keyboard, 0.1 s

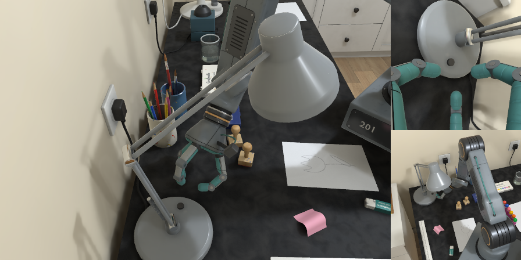R -44 558 407, -44 68 -59, -90 -37 25, 47, tips 0 -32 134, 27 16 133, -26 16 133. Camera 624, -3 69 72, 100 5 0

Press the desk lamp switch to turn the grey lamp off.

> d8 r5 w10 thumb 0 1 -1 index -1 -1 0
